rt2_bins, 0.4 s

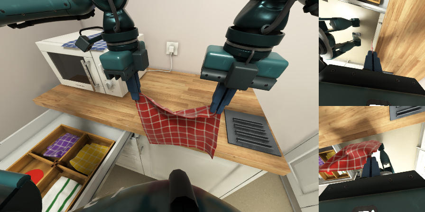R 327 -91 400, 1 3 -100, -17 -98 -3, 2. L 362 111 389, -1 -9 -100, 98 -17 1, 2. Base. Head 8 42. Camera 112 12 583, 73 10 -67, 14 -99 0

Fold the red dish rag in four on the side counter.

0 123 126 87 124 129 130 255 126 130 92 128 128 128 254 128 128 128 128 128
